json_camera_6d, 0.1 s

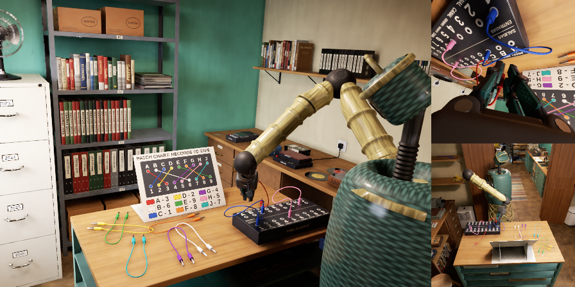R 137 210 1483, 12 59 79, -97 -10 23, 12. Camera 1575, 5 -96 -26
{"arm": {"position": [0.137, 0.210, 1.483], "rotation": [-0.213, 0.798, -0.564, -0.969, -0.100, 0.225], "gripper": 0.012}}

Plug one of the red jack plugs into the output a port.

{"arm": {"position": [0.137, 0.210, 1.483], "rotation": [-0.213, 0.798, -0.563, -0.969, -0.100, 0.225], "gripper": 0.000}}
